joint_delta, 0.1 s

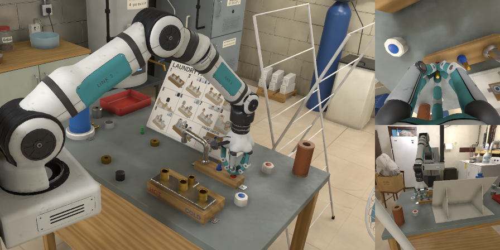R joints 0 54 77 0 48 -31, 699 0 906, 0 0 -100, 86 50 0, 7, tips 0 -11 146, 10 -3 147, 7 9 147, -7 10 147, -11 -3 147. Torso joints 756. Base. Camera -124 -728 1609, 57 69 -45, 79 -61 6

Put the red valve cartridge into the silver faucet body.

R500496500500504500493t500513492i481507487m489485488r511485488l517506488
